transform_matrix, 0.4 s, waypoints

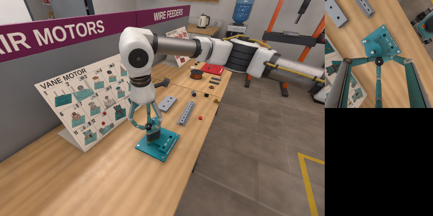R 642 -142 971, -2 -16 -99, -36 92 -14, 24, tips 0 -17 199, 17 9 199, -17 9 199. Base. Camera 442 228 1377, 29 -74 -61, -92 -40 4
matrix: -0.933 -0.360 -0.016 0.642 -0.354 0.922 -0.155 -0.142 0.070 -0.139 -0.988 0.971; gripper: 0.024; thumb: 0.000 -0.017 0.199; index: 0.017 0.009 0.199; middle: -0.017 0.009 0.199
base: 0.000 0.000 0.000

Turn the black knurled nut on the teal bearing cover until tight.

matrix: -0.850 -0.526 -0.012 0.642 -0.518 0.841 -0.157 -0.141 0.093 -0.127 -0.988 0.978; gripper: 0.026; thumb: 0.000 -0.018 0.199; index: 0.018 0.010 0.199; middle: -0.018 0.009 0.199
